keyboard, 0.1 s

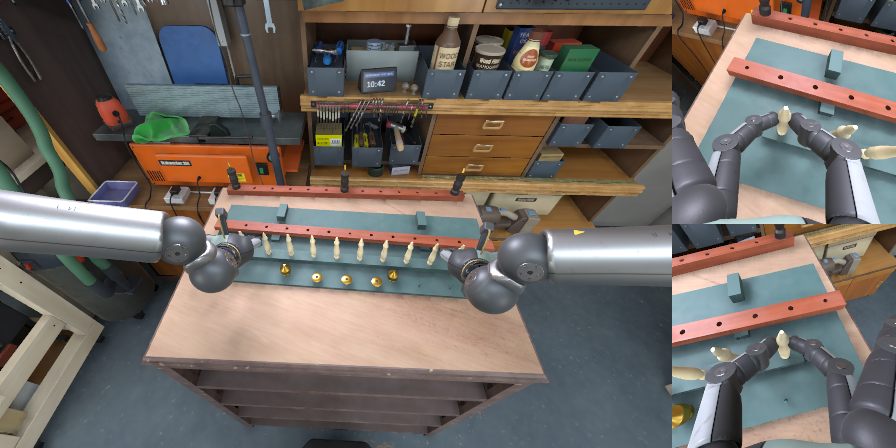R 299 561 412, 21 62 76, 96 0 -27, 9, tips 0 -15 145, 23 99 132, 0 12 147, -23 102 130. L -236 565 456, -11 62 78, 99 0 14, 8, tips 0 14 145, 23 -100 131, 0 -12 147, -23 -100 131. Base. Head 3 48. Camera 647, 0 74 67, 100 0 0

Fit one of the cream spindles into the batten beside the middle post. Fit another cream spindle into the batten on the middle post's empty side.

R> r2 x9 thumb 0 2 -1 index 0 -3 3 middle 0 -3 -2 ring 0 -2 2 L> a1 r2 x8 thumb 0 -1 0 index 0 2 1 middle 0 1 -1 ring 0 2 1
